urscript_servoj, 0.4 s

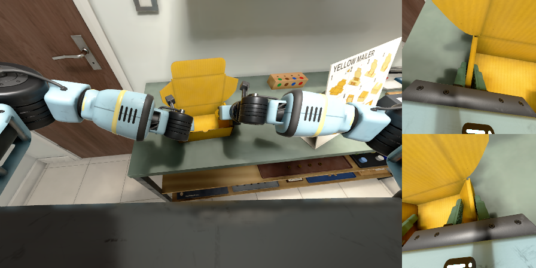R joints 103 39 -93 113 35 -65 80, 574 -110 52, 67 18 -72, 15 -98 -11, 29. L joints 117 19 -114 110 43 -84 107, 540 92 24, 64 18 -74, 14 -98 -12, 14. Torso joints 412. Base. Head -1 55. Camera 179 -1 468, 57 -1 -82, -2 -100 0
servoj([1.7971, 0.6735, -1.6188, 1.9726, 0.6159, -1.1393, 1.4032]) # right
rq_move(189) # right
servoj([2.0504, 0.3396, -1.9946, 1.9120, 0.7521, -1.4575, 1.8733]) # left
rq_move(223) # left
set_torso([0.412])
set_base([0.000, 0.000, 0.0000])
set_head([-0.0216, 0.9678])

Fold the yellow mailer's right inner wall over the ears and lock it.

servoj([1.7953, 0.5893, -1.6867, 1.9159, 0.5493, -1.2740, 1.3545]) # right
servoj([2.0241, 0.3033, -2.0331, 1.8775, 0.6993, -1.4863, 1.9072]) # left
rq_move(232) # left
set_base([0.000, 0.000, -0.0003])
set_head([-0.0220, 0.9659])
